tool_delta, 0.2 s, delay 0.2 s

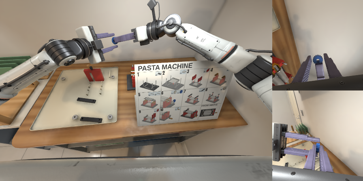R -91 223 492, -88 34 34, 43 25 86, 11. L -117 231 493, 44 26 86, -21 -90 38, 43. Base. Camera 490, 0 80 61, 100 0 0

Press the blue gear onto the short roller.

R495503462501496494489 L500483480508498494460 B500500500
